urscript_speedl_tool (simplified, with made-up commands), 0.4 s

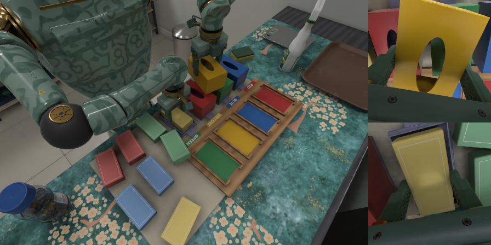R -44 551 404, 0 100 0, -70 0 -71, 56. L 72 445 533, -1 100 0, 88 1 48, 82. Base. Camera 609, -2 83 55, 100 2 0

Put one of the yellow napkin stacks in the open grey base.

right: speedl(in_tool([0.000, -0.001, 0.020, 0.01, 0.01, 0.00]), a=5)
right: rq_move(63)
left: speedl(in_tool([0.000, 0.000, 0.000, 0.00, 0.00, 0.00]), a=5)
left: rq_move(88)
set_base([0.000, 0.000, 0.000])
